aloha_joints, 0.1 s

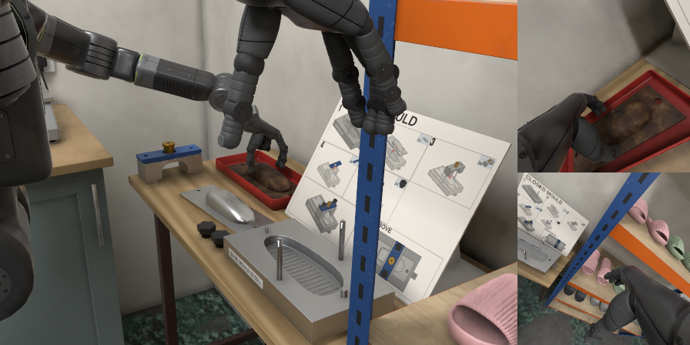R joints 102 109 -62 137 -82 87 -150, 252 -390 407, 0 0 -100, 100 0 0, 96, tips 15 -12 123, 21 106 124, 4 106 125, -13 107 122, -28 104 102. L joints 55 52 -73 73 49 -43 40, 571 391 52, -1 2 -100, -99 -11 1, 67, tips 16 -6 124, 24 -88 126, 7 -89 126, -10 -41 59, -22 -40 53. Torso joints 378. Base. Camera 62 -744 524, 37 85 -37, 92 -40 -1
[0.966, 0.916, -1.280, 1.275, 0.853, -0.742, 0.695, 0.70, 0.016, -0.006, 0.124, 0.024, -0.088, 0.126, 0.007, -0.089, 0.126, -0.010, -0.041, 0.059, -0.022, -0.040, 0.053, 1.775, 1.901, -1.083, 2.396, -1.431, 1.512, -2.615, 1.00, 0.015, -0.012, 0.123, 0.021, 0.106, 0.124, 0.004, 0.106, 0.125, -0.013, 0.107, 0.122, -0.028, 0.104, 0.102, 0.378, 0.000, 0.000, 0.000]

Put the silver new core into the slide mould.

[0.985, 0.988, -1.269, 1.445, 0.822, -0.839, 0.778, 0.67, 0.015, -0.008, 0.124, 0.024, -0.086, 0.126, 0.006, -0.086, 0.126, -0.010, -0.041, 0.064, -0.021, -0.039, 0.057, 1.776, 1.900, -1.081, 2.395, -1.430, 1.514, -2.615, 1.00, 0.015, -0.012, 0.123, 0.021, 0.106, 0.124, 0.004, 0.106, 0.125, -0.013, 0.107, 0.122, -0.028, 0.104, 0.102, 0.378, 0.000, 0.000, 0.000]
